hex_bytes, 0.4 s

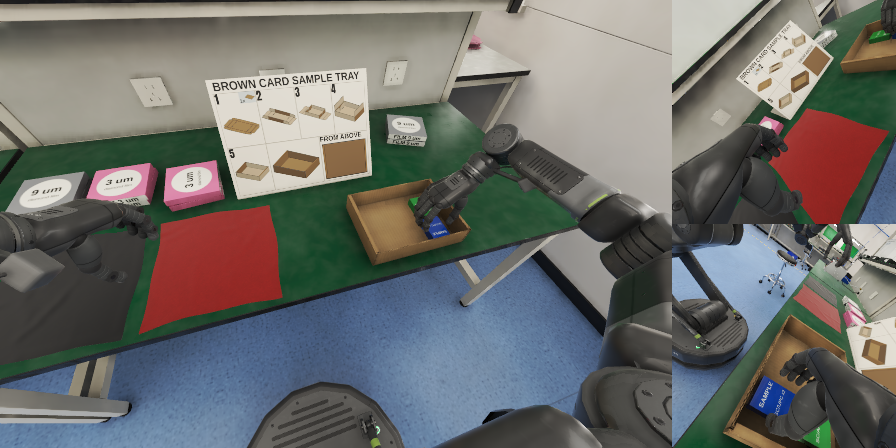R 284 490 402, 3 100 -10, -96 0 -29, 57, tips 15 11 124, 21 83 126, 4 83 126, -12 83 122, -28 85 109. L -302 349 208, 1 100 9, -17 9 -98, 59, tips 15 -10 124, 21 -84 125, 4 -84 125, -13 -84 121, -28 -87 109. Base. Head -17 43. Camera 535, 4 78 62, 100 -4 0

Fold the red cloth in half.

7D993D5DE7DC7F09A86918008008008008008008008008008008008008008008007137AC8B77D87F975862D800800800800800800800800800800800800800800800800800800800800
